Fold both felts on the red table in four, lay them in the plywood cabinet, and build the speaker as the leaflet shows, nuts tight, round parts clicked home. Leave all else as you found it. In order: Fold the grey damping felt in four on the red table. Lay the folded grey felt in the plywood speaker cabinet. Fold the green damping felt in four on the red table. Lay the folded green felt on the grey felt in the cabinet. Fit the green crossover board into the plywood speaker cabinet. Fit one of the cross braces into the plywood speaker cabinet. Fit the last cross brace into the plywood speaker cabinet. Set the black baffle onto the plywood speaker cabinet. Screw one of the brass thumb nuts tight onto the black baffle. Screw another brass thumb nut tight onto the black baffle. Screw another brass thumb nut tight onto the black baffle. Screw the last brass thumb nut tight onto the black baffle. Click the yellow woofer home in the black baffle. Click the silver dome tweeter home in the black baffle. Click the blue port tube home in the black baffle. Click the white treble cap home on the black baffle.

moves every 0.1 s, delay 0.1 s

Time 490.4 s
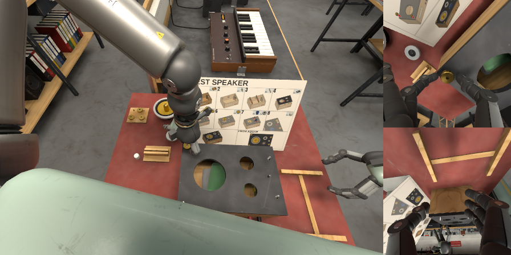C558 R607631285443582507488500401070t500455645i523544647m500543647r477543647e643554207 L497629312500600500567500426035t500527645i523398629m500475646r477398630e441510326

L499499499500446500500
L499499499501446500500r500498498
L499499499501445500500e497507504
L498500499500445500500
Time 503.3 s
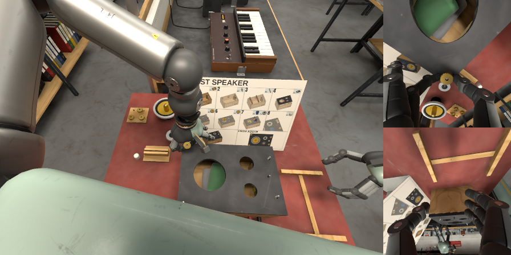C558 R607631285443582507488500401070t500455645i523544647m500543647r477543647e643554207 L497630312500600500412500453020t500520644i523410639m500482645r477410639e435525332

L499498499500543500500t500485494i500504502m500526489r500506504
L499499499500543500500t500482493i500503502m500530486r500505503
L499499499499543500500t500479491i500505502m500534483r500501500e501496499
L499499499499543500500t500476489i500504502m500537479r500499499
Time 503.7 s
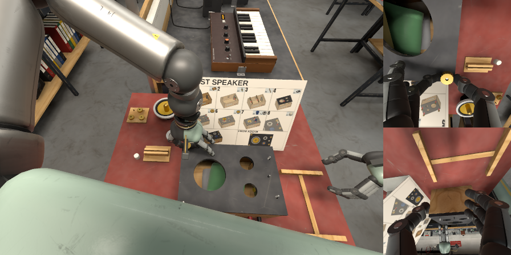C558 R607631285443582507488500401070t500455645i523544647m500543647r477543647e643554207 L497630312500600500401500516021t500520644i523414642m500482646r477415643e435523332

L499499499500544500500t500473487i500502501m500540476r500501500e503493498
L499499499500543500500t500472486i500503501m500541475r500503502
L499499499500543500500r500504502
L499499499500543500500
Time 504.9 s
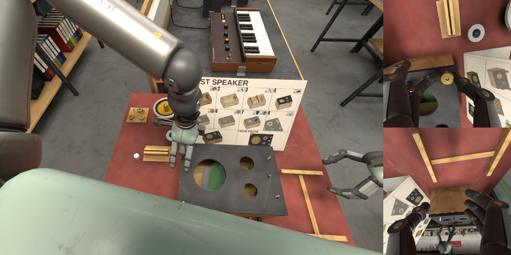C558 R607630285443582507488500401070t500455645i523544647m500543647r477543647e643554207 L497630312499600500529500596020t500520644i523422645m500482646r477422645e438517329

Lt500476489m500535481
Lt500473487m500539477
L499499499500504499500t500472486m500541476
L499499499500513499500
L499498498500523500500i500499500
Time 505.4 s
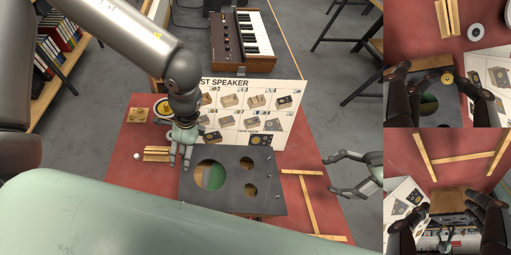C558 R607630285443582507488500401070t500455645i523544647m500543647r477543647e643554207 L497630312500600500532500595020t500520644i523423645m500482646r477423645e437517329

L499499498500533500500e504495498
L499499499500540500500
L499498498500542500500
L499499498500542500500e503494498
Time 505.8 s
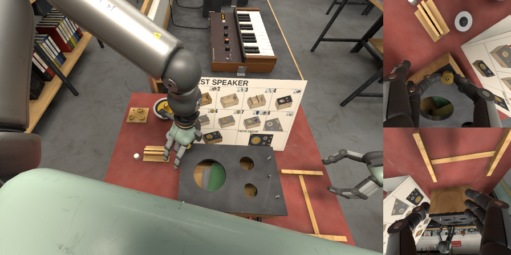C558 R607631285443582507488500401070t500455645i523544647m500543647r477543647e643554207 L497630312500600500571500571020t500520644i523422645m500483646r477423645e438515329

L499499498500543500500
L499498498500542500500
L499499498499542500500e502495498
L499499498499542500500
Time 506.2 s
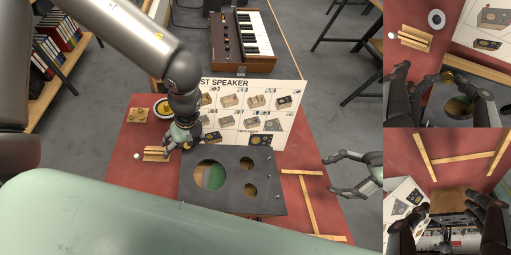C558 R607631285443582507488500401070t500455645i523544647m500543647r477543647e643554207 L497630312500600500599500515020t500520644i523422645m500483646r477423645e439513328

L499498498500542500500
L498499498500542499500e502495497
L498499498499542499500
L498498498500543500500
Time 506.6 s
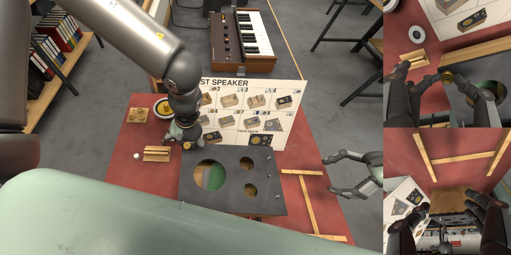C558 R607631285443582507488500401070t500455645i523544647m500543647r477543647e643554207 L497630312500600500589500454020t500520644i523422645m500482646r477423645e440511327

L498498498500542500500
L498499498500542500500e504493496
L498499498499542500500
L498498498499542500500
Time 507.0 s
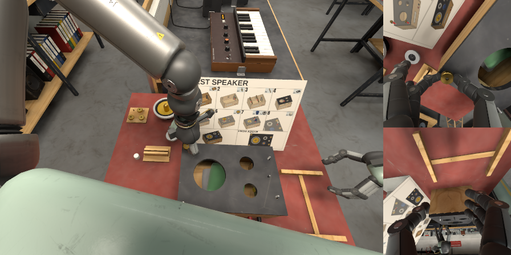C558 R607630285443582507488500401070t500455645i523544647m500543647r477543647e643554207 L497630312500600500543500410020t500520644i523422645m500482646r477423645e442509325

L498498498500541500500
L498499498500537500500e505494497
L498498499500529500500
L498498499499519500500
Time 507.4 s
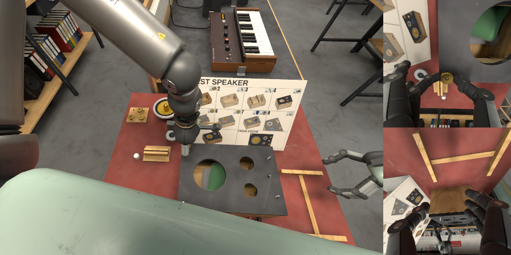C558 R607630285443582507488500401070t500455645i523544647m500543647r477543647e643554207 L497630312500600500485500401020t500520644i523422645m500482646r477423645e443506324

Lt500475487i500501500m500539477
L498498499500502500500t500479491m500532483
Lt500477489m500536480
Lt500474487m500540476
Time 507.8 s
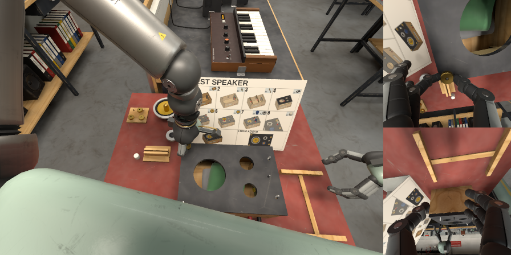C558 R607630285443582507488500401070t500455645i523544647m500543647r477543647e643554207 L497630312500600500468500405020t500520644i523423645m500482646r477423645e444506324

Lt500486495m500522491
L498499499t500501500m500501500
Lm500499500
hold
Lt500501500
Lm500500499
Lt500504500m500498500
Lt500504500m500497500
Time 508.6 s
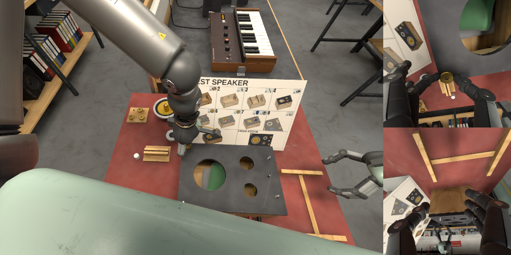C558 R607631285443582507488500401070t500455645i523544647m500543647r477543647e643554207 L497630312500600500468500405025t500522644i523423645m500479647r477423645e444506324

Lt500502500
Lt500501500i500490495m500498500r500490495
Li500486493m500498500r500483491
Lt500501501i500482490r500484491
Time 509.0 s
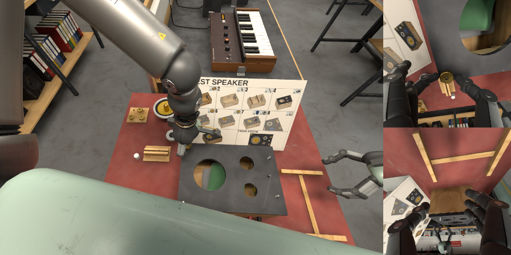C558 R607630285443582507488500401070t500455645i523544647m500543647r477543647e643554207 L497630312500600500468500405031t500525644i523421644m500476647r477421644e444506324

L498499499500487500500i500485490r500486490
L498499499500465500500t500501501i500489492r500490492
L499500499500450500500t500501500i500495496r500493494e497506504
L500500499501447500500i500496496
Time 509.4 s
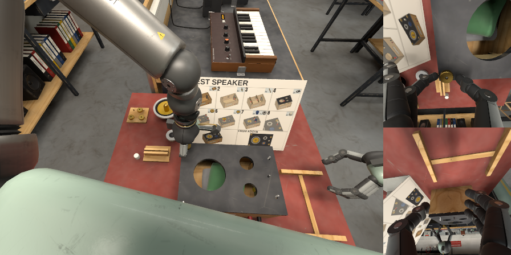C558 R607631285443582507488500401070t500455645i523544647m500543647r477543647e643554207 L496629312500600500492500400033t500526645i523402633m500475647r477402633e442507325

L499499499501446500500r500498498
L499499499500445500500i500497498e496507504
L499499499500446500500i500498498
L498500499501445500500i500497497
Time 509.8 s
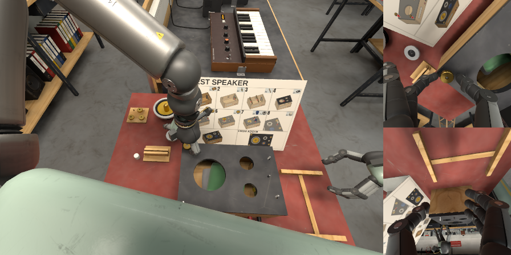C558 R607631285443582507488500401070t500455645i523544647m500543647r477543647e643554207 L497630312500600500567500426034t500527645i523400632m500475647r477398629e441510326

L499500499501445500500e497506503
L499500499500445500500
L499499500500445500500
L499499500501446500500e498506503
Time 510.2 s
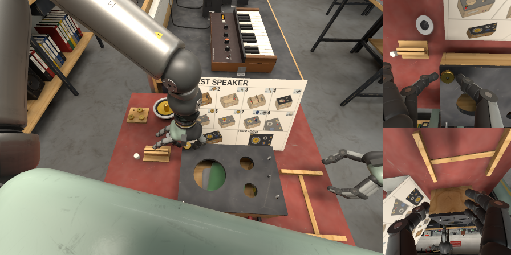C558 R607630285443582507488500401070t500455645i523544647m500543647r477543647e643554207 L497629312500600500600500500034t500527645i523398629m500475647r477398629e439513328

L499499499501445500500
L499500499500446500500e499506503
L499500499500445500500
L499499499501445500500
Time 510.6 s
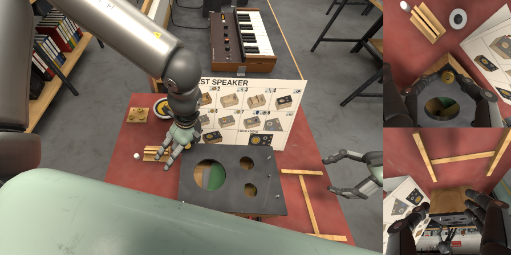C558 R607630285443582507488500401070t500455645i523544647m500543647r477543647e643554207 L497630312500600500568500573034t500527645i523397629m500475647r477398629e438516329

L499500499501446500500e498506503
L499500499500446500500
L499499500500446500500e498505502
L499499500501445500500
